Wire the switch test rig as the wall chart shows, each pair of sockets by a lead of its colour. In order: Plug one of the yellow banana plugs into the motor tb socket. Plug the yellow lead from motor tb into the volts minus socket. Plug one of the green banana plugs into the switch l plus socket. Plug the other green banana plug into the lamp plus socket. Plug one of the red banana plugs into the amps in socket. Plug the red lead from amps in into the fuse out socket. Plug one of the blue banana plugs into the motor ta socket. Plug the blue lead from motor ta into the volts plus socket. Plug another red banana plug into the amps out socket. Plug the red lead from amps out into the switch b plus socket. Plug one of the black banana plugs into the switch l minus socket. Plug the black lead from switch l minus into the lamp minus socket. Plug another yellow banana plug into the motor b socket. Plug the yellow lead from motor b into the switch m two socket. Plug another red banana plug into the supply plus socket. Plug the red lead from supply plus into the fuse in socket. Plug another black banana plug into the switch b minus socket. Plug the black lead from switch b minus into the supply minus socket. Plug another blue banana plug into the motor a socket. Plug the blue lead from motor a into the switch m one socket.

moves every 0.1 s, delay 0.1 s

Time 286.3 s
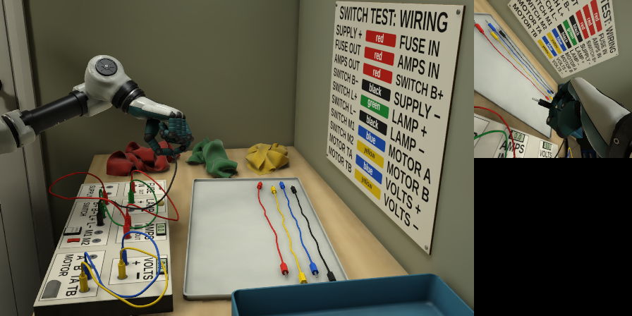C519 R467587491525591466597477510000t517537606i519552608m507545563r490543556l478542551e366570463

R488504505487485499500
R488504505487485499500
R488504504487485499500
R489504504487484498500
R489504504487485498500
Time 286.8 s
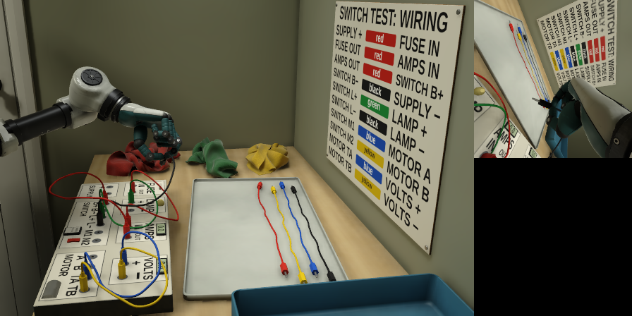C519 R462589492538580454590480539000t517537606i519552608m507545563r490543556l478542551e361571456

R488504505487485499500
R488504505487485499500
R489504504487485499500
R489505505488485498500
R489507505488486498500
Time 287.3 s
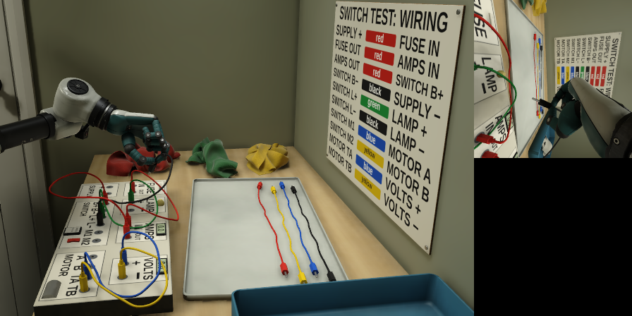C519 R457592494554566449574492567000t517537606i519552608m507545563r490543556l478542551e356568447

R488513505490488499500
R488520505493492500500
R489528505496495500500
R490532505
R492526504
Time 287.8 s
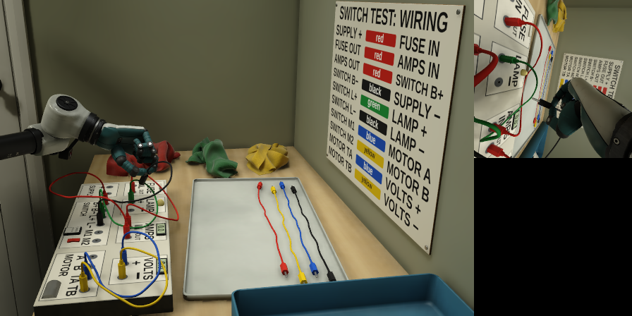C519 R452600496563559449563500578000t517537606i519552608m507545563r490543556l478542551e350572447

R494516503
R497507501
hold
R499499501
hold
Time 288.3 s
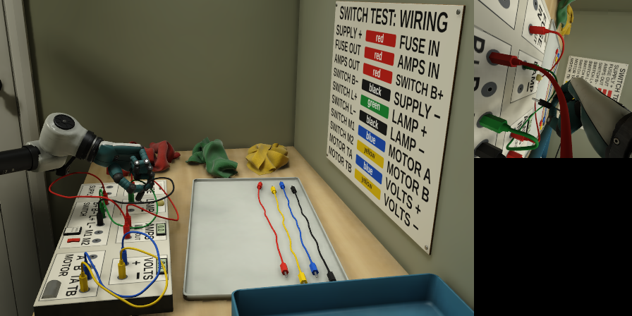C519 R450608497563559450562500578000t517537606i519552608m507545563r490543556l478542551e345578451

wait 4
R500499501
hold
hold
hold
R496503504502500503500
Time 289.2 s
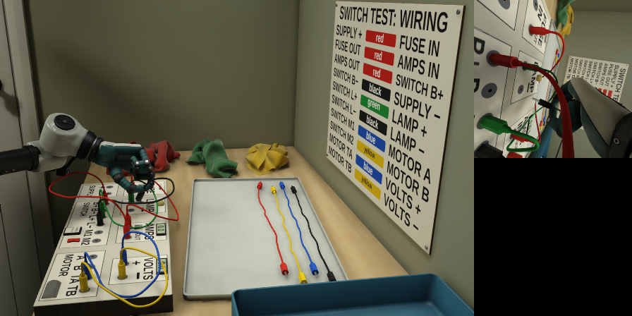C519 R450608497563559450562500578000t517537606i519552608m507545563r490543556l478542551e345579451

R492508507504500505500
R492510507505500505500
R494509505504500504500
R497507503
R498505502
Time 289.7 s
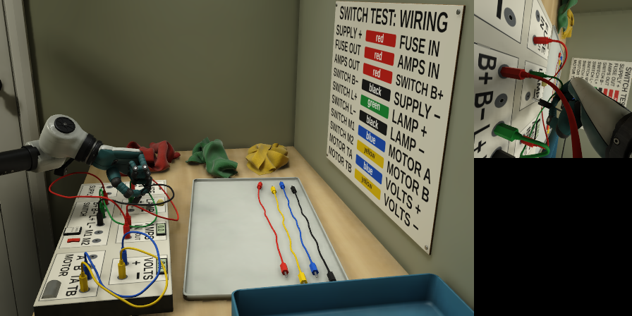C519 R448613500559566453562500578000t517537606i519552608m507545563r490543556l478542551e344580452

R499503501
R499502501
hold
R497499502
R495497503499500499500
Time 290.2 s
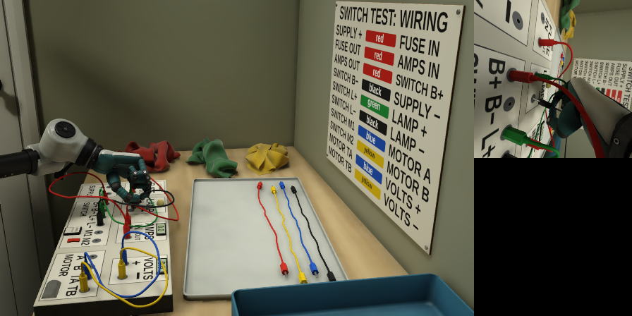C519 R447615500559566453562500578000t517537606i519552608m507545563r490543556l478542551e343581453

R494495503498500498500
R493495504497500497500
R493496505496500496500
R492496505497500496500
R492497505497500496500
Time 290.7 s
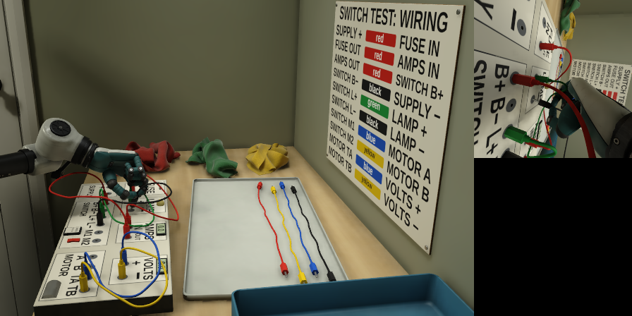C519 R445614501561562451562500578000t517537606i519552608m507545563r490543556l478542551e341583455

R492497504497500496500
R492498505497500496500
R492498505497500496500
R493499505497500496500
R495499503
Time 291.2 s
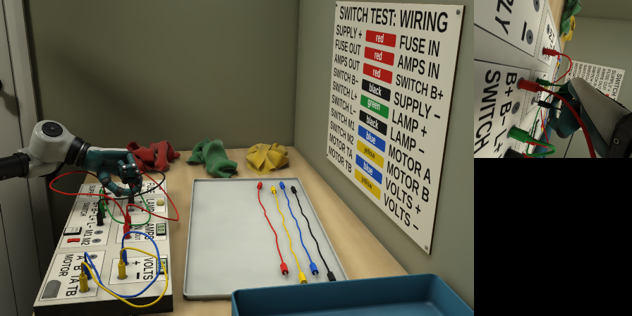C519 R442612503566554448562500578000t517537606i519552608m507545563r490543556l478542551e336587458

hold
hold
hold
hold
hold
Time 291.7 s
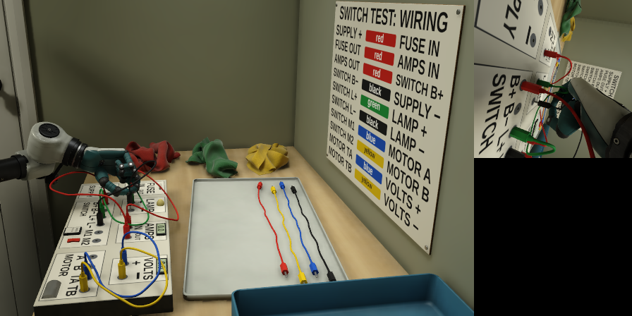C519 R441612504567553447562500578000t517537606i519552608m507545563r490543556l478542551e335588458

hold
hold
hold
R498503501t502515492i503486491
R498506500t502515491i503485490
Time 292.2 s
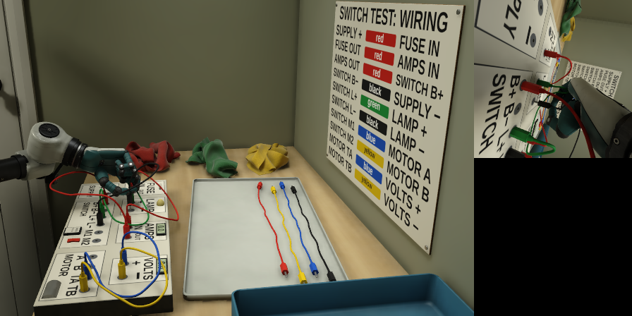C519 R441612504567553447562500578000t517537606i519552608m507545563r490543556l478542551e335588458

R498508499t502516491
R498509498
R498509498
R498510498
R498511498
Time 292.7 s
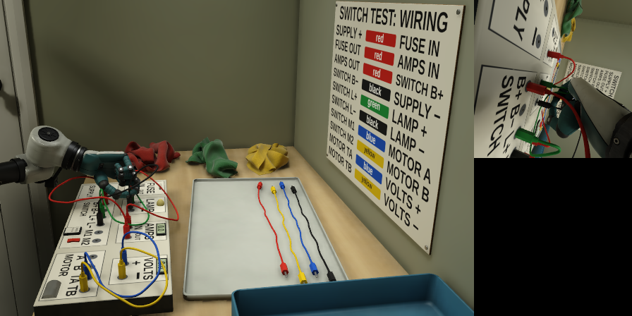C519 R441614504567552448562499578000t517538606i519553608m507545563r490543556l478542551e334588458

R499512498
R499512498
hold
hold
hold
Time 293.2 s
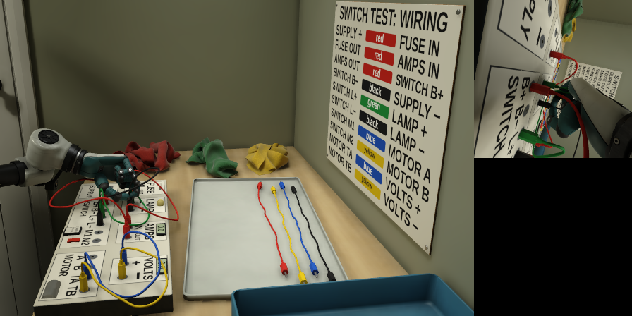C519 R441615503567552448562499579000t517538606i519553608m507545563r490543556l478542551e334588458

hold
hold
R498507499499501501500
hold
hold
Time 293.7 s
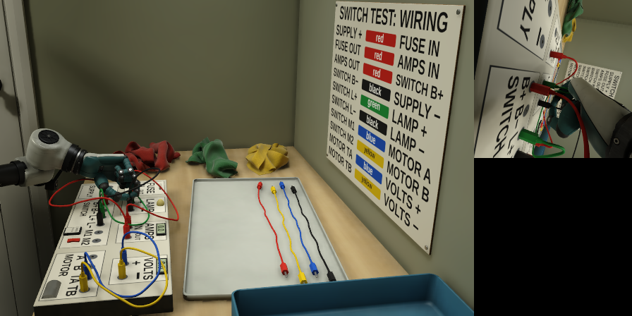C519 R441615503567552448562499578000t517538606i519553609m507545563r490543556l478542551e334588458

R499504499t502512492i502488491m500499501r500500501l500500501
R500499499500500500500t501503498i500499496m500501504r500499502l500500503
R500497500t501494501i499509499m500499507r500499505l501498506
R499496501t500491501i498512500m500500506r500498508l501499504
R494492505t500490501i499512501m500499505
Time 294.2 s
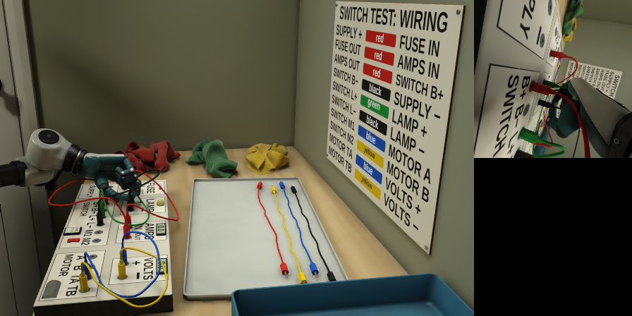C519 R441615503567553448562499578001t518535606i519558607m507544568r490541560l478540556e334588458

R488488510t500495500i499505500m499500504r500499505l500500502
R483480514m499499507r500500502
R481472515i500499500m500499504
R484462513501500500500m500500501l500500501
R490455509502501501500i500498500
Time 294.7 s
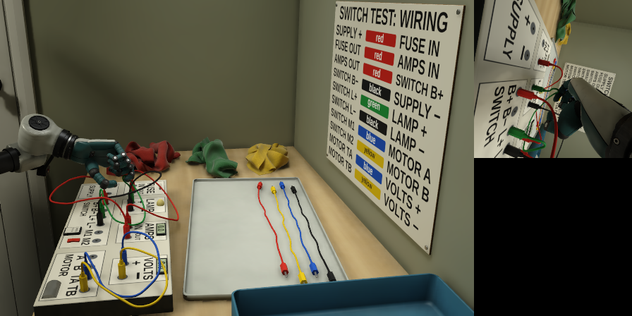C519 R434606508567552448562499578011t518528607i517566608m506543576r490540566l478540558e331590460

R500456504504504502500i500499500
R508464499507507503500l501499501
R515474496511510505500
R520480495513511506500
R522483494514512506500
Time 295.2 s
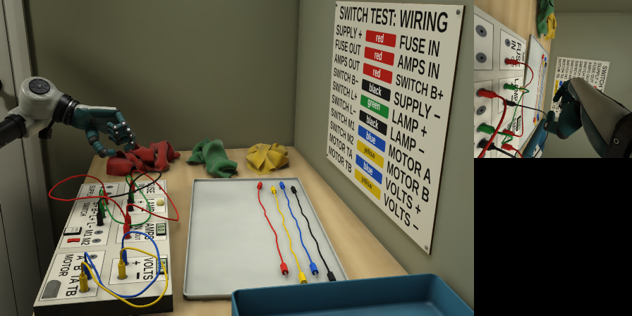C519 R437590508559562449570493571011t518528607i518565608m506544575r490540566l479539560e342585459

R522484493514513506500
R521484493515513506500
R521483494515512506500
R521483494514512506500
R520484493513511506500
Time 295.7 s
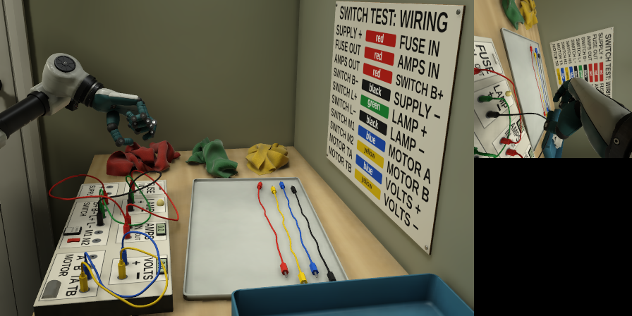C519 R447583505540580456584486552011t518528607i518565608m506544575r490540566l479539560e357575458

R516487495511509505500
R510490497508506503500
R505494499505504501500
hold
hold
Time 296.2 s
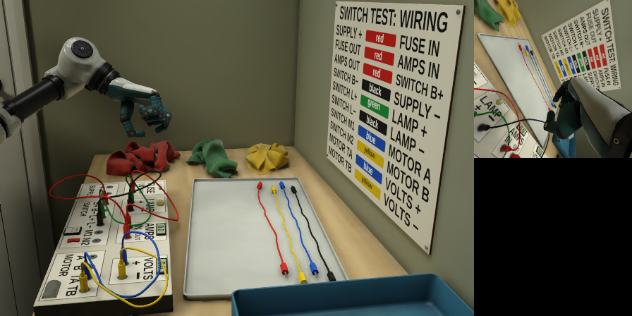C519 R453579503530589464591485538011t518528607i518565608m506544575r490540566l479539560e364568458

hold
B503497503
B512490510
B523481518
B533473525
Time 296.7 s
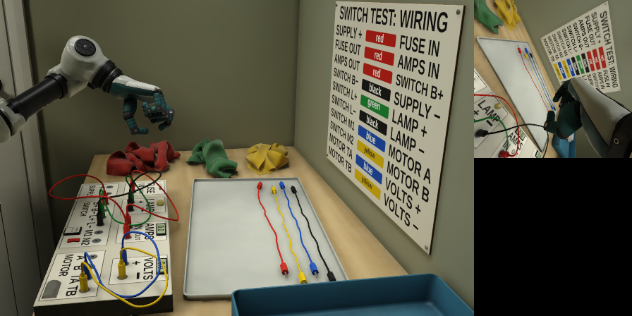C519 R456578507532588465590484540011t518528607i518565608m506544575r490540566l479539560e368568459

B539468531
B544465535
B545464536
B543466534
B539469531
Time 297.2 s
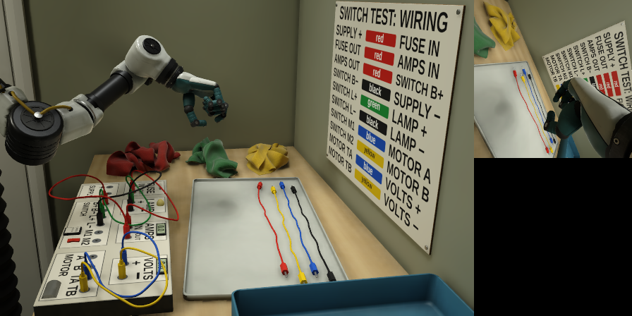C519 R488580533535589469585485551011t518528607i518565608m506544575r490540566l479539560e401568473

B531475526
B521483518
B511491509
hold
hold
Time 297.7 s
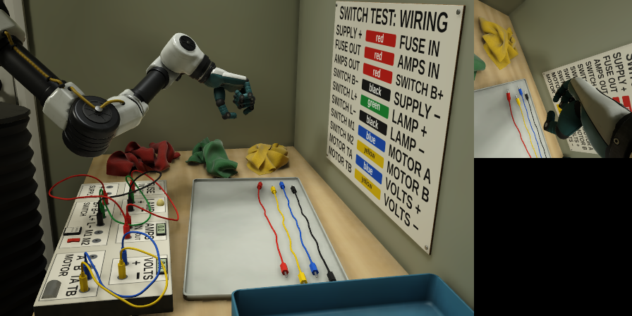C519 R502579550537588471581485557011t518528607i518565608m506544575r490540566l479539560e424568485

hold
hold
hold
hold
hold
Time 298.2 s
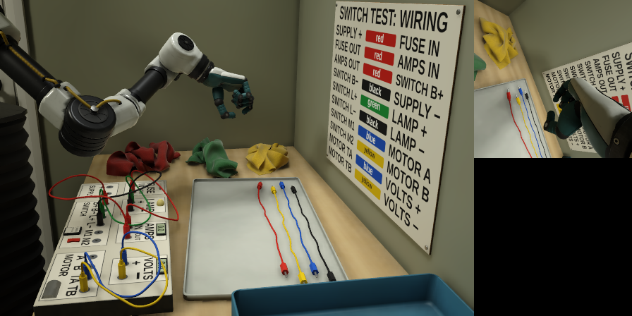C519 R502579549537588471581485557011t518528607i518565608m506544575r490540566l479539560e424568486

hold
hold
hold
R503505500502502501500
R507513499505504503500
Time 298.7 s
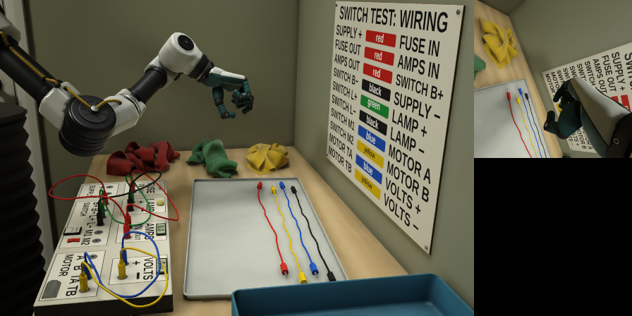C519 R502579549537588471581485557011t518528607i518565608m506544575r490540566l479539560e424568486

R513523498508507506500
R517529497510510507500
R519534497511511508500
R520535497512511508500
R520535497512511508500
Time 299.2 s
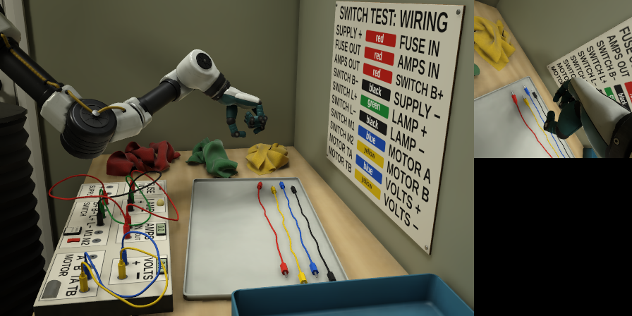C519 R509594548522596481590487542011t518528607i518565608m506544575r490540566l479539560e423571489

R519534496512512508500
R519534496512512508500
R519534496512511508500
R518533497511510507500
R517529497510510506500
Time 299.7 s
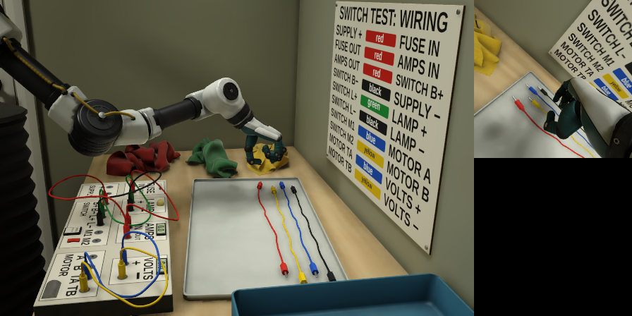C519 R519612547505600499598495521011t518528607i518565608m506544575r490540566l479539560e424572498

R512522498508508505500
R507513498505505503500
R502505499
hold
hold
